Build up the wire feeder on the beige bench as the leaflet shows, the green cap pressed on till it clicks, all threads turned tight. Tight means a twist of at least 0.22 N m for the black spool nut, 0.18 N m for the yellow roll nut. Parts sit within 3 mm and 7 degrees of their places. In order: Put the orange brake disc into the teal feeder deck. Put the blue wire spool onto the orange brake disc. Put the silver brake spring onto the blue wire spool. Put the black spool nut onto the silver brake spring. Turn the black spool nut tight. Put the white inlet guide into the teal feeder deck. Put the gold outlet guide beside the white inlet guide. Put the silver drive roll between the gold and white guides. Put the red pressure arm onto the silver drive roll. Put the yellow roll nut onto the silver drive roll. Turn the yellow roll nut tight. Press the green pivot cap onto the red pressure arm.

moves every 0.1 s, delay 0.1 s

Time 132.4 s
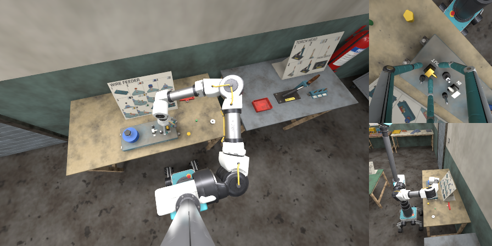C569 R470728327501600500410501456051t500468699i527516699m472516700e551623335

R502469499
R506456499
R521458502500498500500
R542474507500496500500e548490490
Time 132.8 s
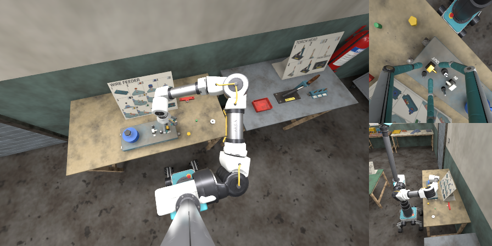C569 R472716328500600501410500456051t500468699i528516699m472516700e557617332

R561494512500491500500e564501489
R571508514500486500500
R574514514500482499500
R574516513500480499500
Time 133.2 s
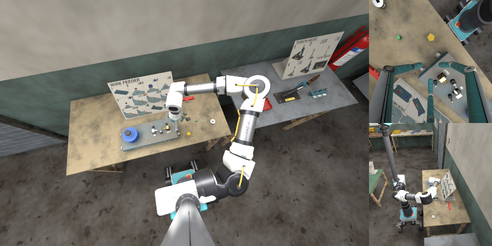C569 R494716332499600501417500444051t500468699i528516699m472516700e580619328

R574516513499480499500
R574516513500480499500e570525469
R574516513500480499500e566524464
R574516513500479499500e564525459
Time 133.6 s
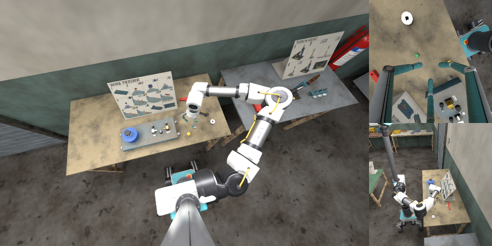C569 R519722337499600500433500426051t500468699i528516699m472516700e603628318

R574516513500479499500e559527456
R574516514500479499500
R568515513500482499500e547533456
R558512510500486499500
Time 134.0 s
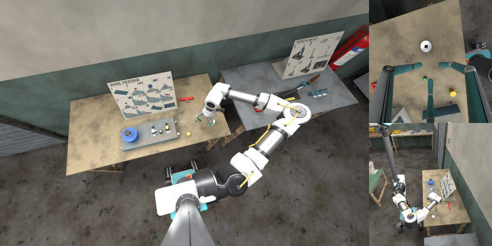C569 R544728342499600500452499412051t500468699i528516699m472516700e622637303

R540509506500491499500
R522503503
hold
hold
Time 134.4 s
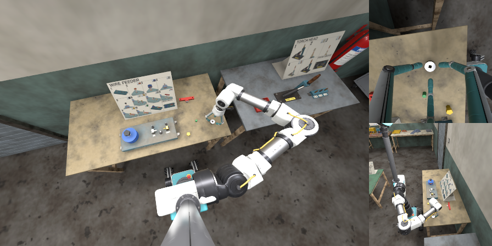C569 R554730343500600500459499409051t500468699i528516699m472516700e627642295

hold
R497509499501485500500
R496517499501472500500
R497520499500473500500
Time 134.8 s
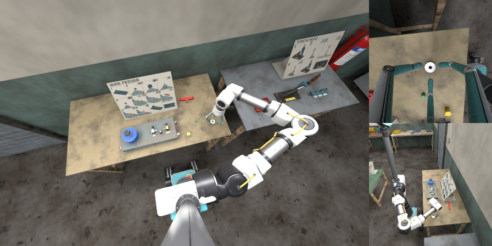C569 R554732343500600500472500404051t500468699i528516699m472516700e627642296

R498516499
R499512499
R499510498
R500507499
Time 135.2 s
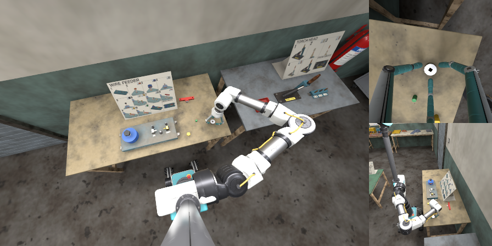C569 R554737343500600500485500401051t500468699i528516699m472516700e626643297

R499505499
hold
hold
hold
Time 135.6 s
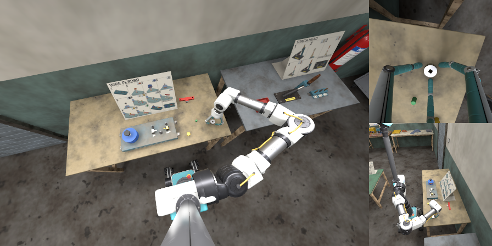C569 R553739343500600500485500401051t500468699i528516699m472516700e626644298

hold
Rt500505500i496498500m505497499
hold
Rt500505500i496498500m505497500
Rt500505500i496498500m504498500
Ri496498500m504498500
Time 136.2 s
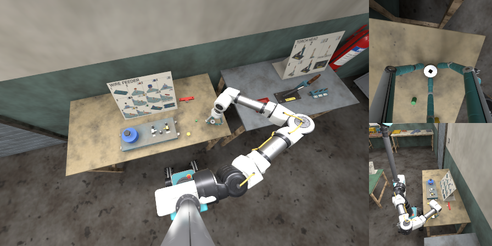C569 R553739343500600500485500401040t500474699i524514699m478513699e626644298

Rt500505500i496498500m504497500
Rt500505500i496498500m504497500
Rt500499500i496498500m499500500
Rt500506498i492495498m508495497
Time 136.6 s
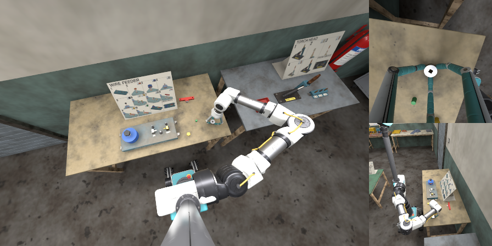C569 R553739343500600500485500401033t500477700i520512700m480511700e626644298

Rt500514495i484490494m518490493
hold
Ri484490494
R500498499
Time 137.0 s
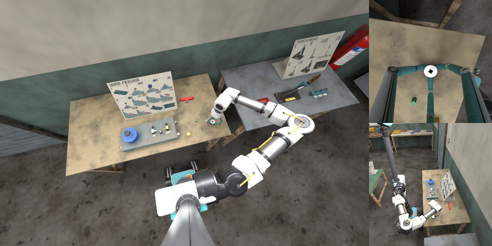C569 R554739343500600500485500401030t500479699i519511699m482511699e626644298

R500495499
R499490499
R497483498
R485479495
R465477490e484485519
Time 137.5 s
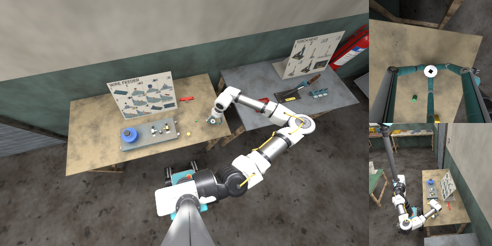C569 R552735343500600500485500401030t500479699i519511699m482511699e626643297

R445478486500499499500t500514496i482489493m519488493e471479534
R433480483500498499500t500516495i479487491m521487492e461478542
R429482482500496500500t500518494i477486490m523486491e455479542
R429483481500493501500e450481540
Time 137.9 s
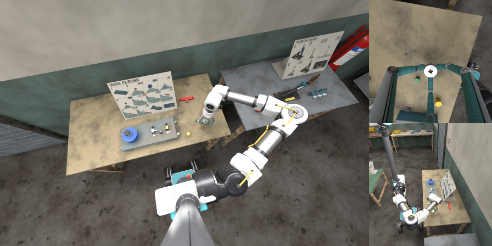C569 R535730340501600500487500401030t500479699i519511699m482511699e618638307

R430483481500491501500
R430483481500490500500
R429483481500491500500
R429483481500491501500e438485528
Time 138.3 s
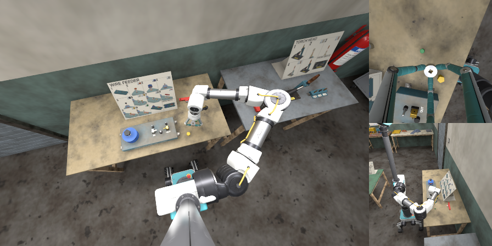C569 R509724333501600500498500400029t500479698i518511699m482511699e594630325

R429483481500491501500e438486524
R430483481500490501500e435486519
R429483481500490501500
R430483481500490501500
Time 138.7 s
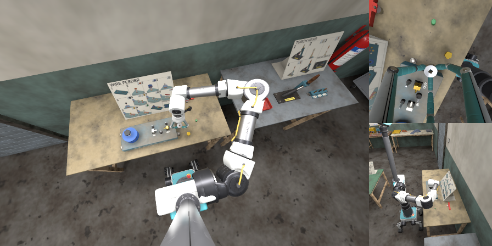C569 R486719327501600500509500400029t500479698i518511699m482511699e571624332

R429482481500490501500
R430483481500490500500
R440491484500492500500i478484491m524486491
R460505488500494501500
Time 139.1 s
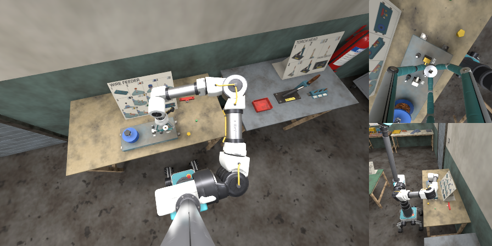C569 R463713321501600500521500402029t500479698i518511699m482511699e548622334

R480513494500496501500
hold
hold
hold
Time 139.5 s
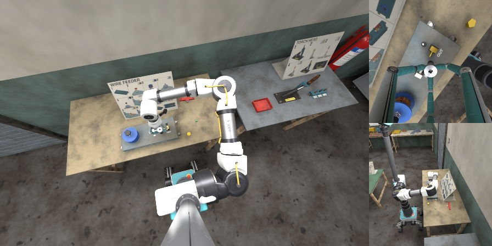C569 R458717320500600500524500403029t500479698i519511699m482511699e544625335

R500499498
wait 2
R499500499500499500500
R499501499500498500500t500518495i477485490m523486491
R499503499499497500500
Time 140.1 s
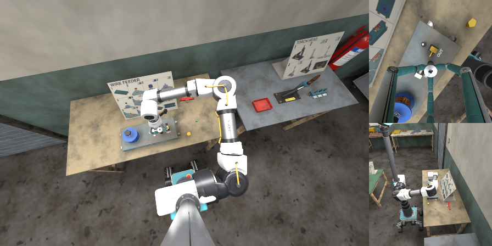C569 R458717320500600500525500403029t500479698i519511699m482511699e543625335

R499505499499497499500
R500506499499497499500
R500506498499497499500
R500505498
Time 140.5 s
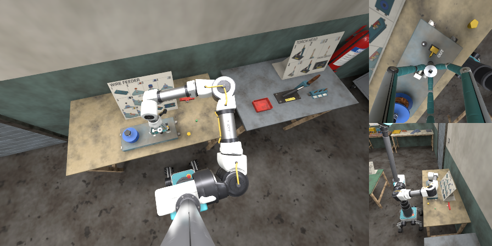C569 R458719320501600498528498404029t500479699i519511699m482510699e543627335

R499505499
R499505499
R499506499
R499506499
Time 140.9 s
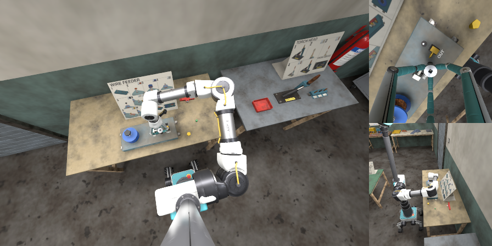C569 R458721320501600498529498404029t500479699i519511699m482510699e543628336

R499506499
R499505499e500500500
R500505499e499501500
R500505498
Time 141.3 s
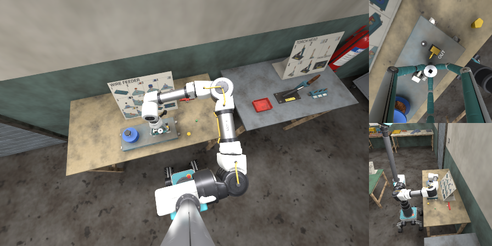C569 R458724320501600498529498404029t500479699i519511699m482510699e542628336

R500506498
R499506499
R499505499
R499504499
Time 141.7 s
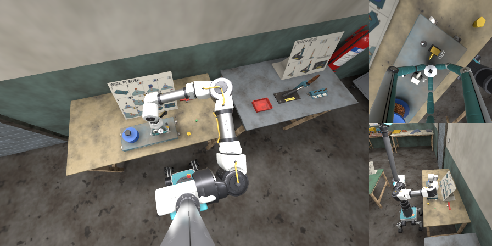C569 R458726320501600498529498404029t500479699i519511699m482510699e542630336

R500503499
hold
hold
hold
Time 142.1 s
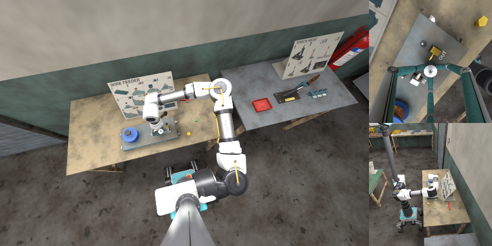C569 R458728320501600498529498404029t500479699i519511699m482510699e542630337

R499500499t500509498i488492496m512493497
Rt500499500i500500501m500500501
Ri501500500m499500500
Rt500499500i501501500m499500500
Rt500498500i501501499m499501499
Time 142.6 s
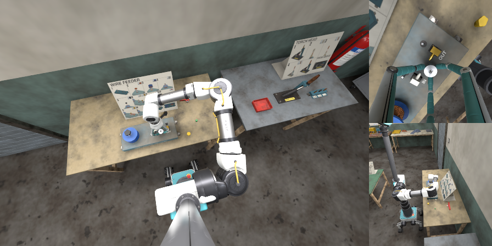C569 R458728320501600498529498404034t500477699i521512700m480511699e541631337

Rt500497500i502501500m498501500
Rt500491500i507504500m492505500
Rt500490500i509505500m490506500
hold
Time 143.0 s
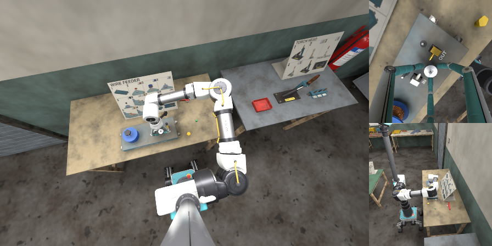C569 R458728320501600498529498404050t500468699i527516699m473516699e541631337

hold
hold
hold
R500493499
R500483499
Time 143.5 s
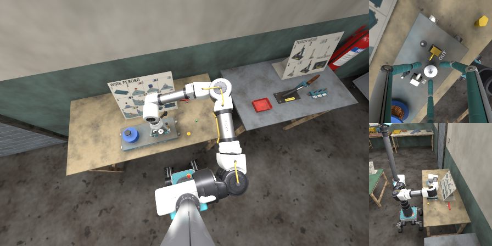C569 R458728320501600498529498404057t500465699i530518699m470518699e541630337

R501470501
R503458505
R511459517500501500500
R522471535500502500500
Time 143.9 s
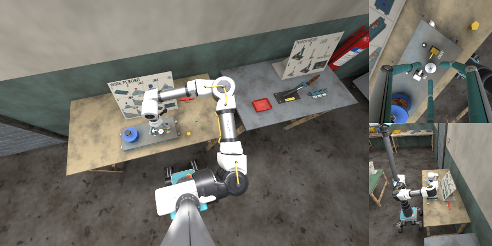C569 R459716323501600498529498404057t500465699i530518699m470518699e545625336

R532488551501503500500
R537498560501503500500
R539503562501503500500
R539505563501504500500e534509499
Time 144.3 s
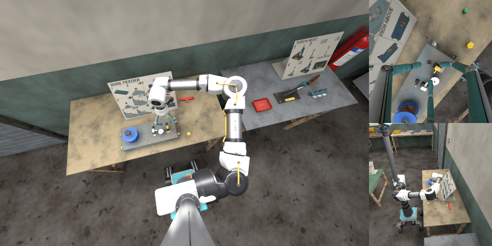C569 R471713341500600498526498403057t500465699i530518699m470518699e558627335

R539505563501504500500
R539505563501504500500
R539504563501503500500
R539505562501503500500
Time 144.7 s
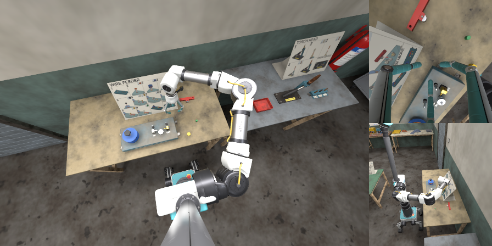C569 R484715362500600499521499402057t500465699i530518699m470518699e568629334

R539505563501503499500
R539505563501503499500
R536510557502503500500
R531520548502504500500
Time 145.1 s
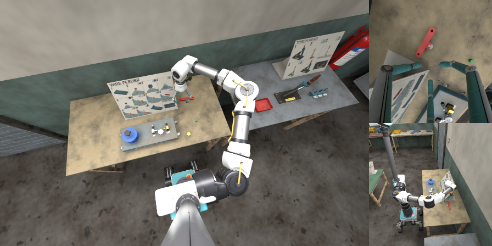C569 R497717384500600499518499402057t500465699i530518699m470518699e571634334

R522529533
R512532518
R504526506501501500500
R500514500501501500500
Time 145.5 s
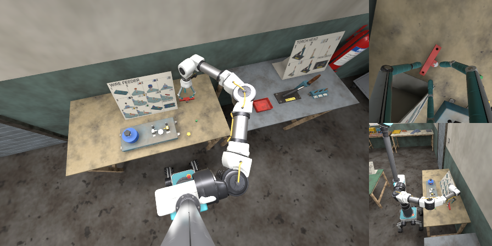C569 R503727393500600499515499401057t500465699i530518699m470518699e571640335

hold
hold
hold
hold
R503510501
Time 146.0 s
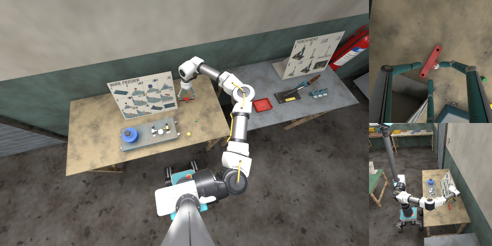C569 R503729393500600500515500401057t500465699i530518699m470518699e571641335

R506520502e499509501
R506521502e499510501
R503514501
R501509499
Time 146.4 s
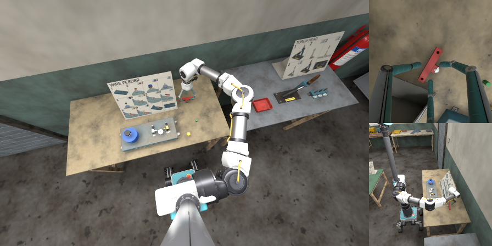C569 R505735394500600500515500401057t500465699i530518699m470518699e570644336

R500507499
R500507499
R499505499
R499503498
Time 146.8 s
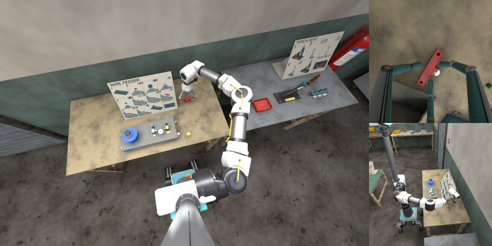C569 R505738394500600500515500401057t500465699i530518699m470518699e570645336

hold
hold
R500499499
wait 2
Rt500504500i496498500m504498500
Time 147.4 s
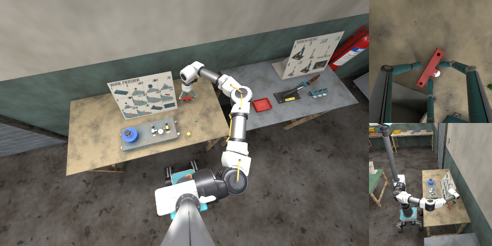C569 R505739394500600500515500401057t500465699i530518699m470518699e570645336

hold
Rt500504500i496498500m504498500
Rt500504500i496498500m504498500
Ri496498500m504498500
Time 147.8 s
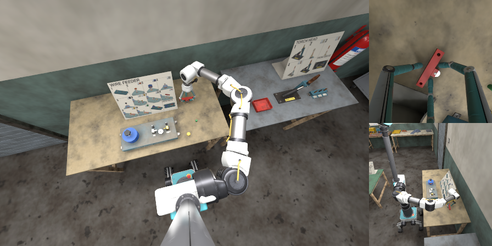C569 R505739394500600500515500401047t500470699i526515699m474515699e570645336

Rt500504500i496498500m504497500
Rt500504500i496498500m504497500
Ri496498500m504498500
Rt500504500i496497500m504498500
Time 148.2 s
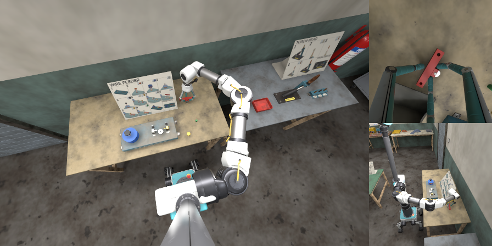C569 R505739394500600500515500401037t500475699i521513699m479512699e570645336

Ri496497500m504498500
Rt500503500i496497500m503497500
Rt500504500i501500500m499500500
Rt500504499i493496498m507496498
Rt500510497i485491495m515492495
Rt500515495i478487492m522487492
Rm520488492
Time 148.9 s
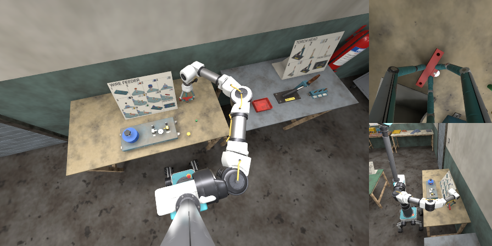C569 R505739394500600500515500401027t500480699i517510699m483510699e570645336

R499497499i480489492
R499495499
R499489499
R499483498
R500472498
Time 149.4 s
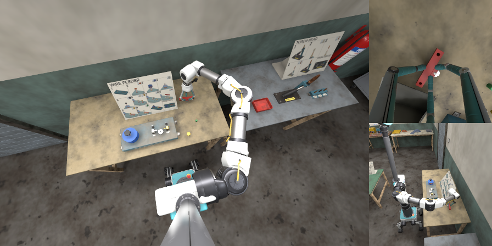C569 R505737394500600500515500401027t500480698i517510699m483510699e571644336

R500459498
R499449494
R497444486500499499500
R494451471
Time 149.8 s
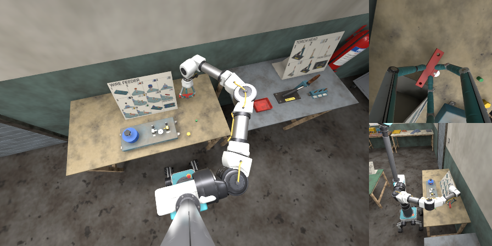C569 R505722393500600500515500401027t500480698i517510699m483510699e572637335

R492465453500498499500
R489481439500498500500e521483490
R485491431500498500500m520490492
R476497430499498500500
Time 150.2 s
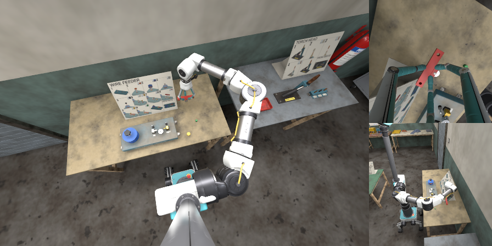C569 R502714378500600501517501401027t500480698i517510699m483510699e577632332

R467500432499497500500
R457502439
R449503445499498500500
R444503449499498500500e457494510
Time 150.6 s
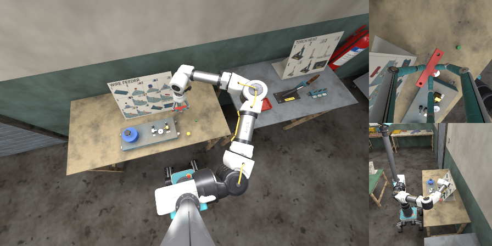C569 R488714355500600501520501402027t500480698i517510699m483510699e573628333

R441504452499497500500
R441504453
R440504453500498500500
R445503456500498500500
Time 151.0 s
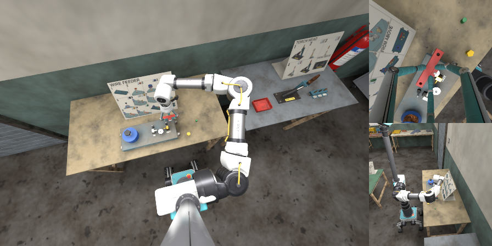C569 R469716339501600500522500403027t500480698i517510699m483510699e555626335

R453503463
R467501474
R483500485
hold
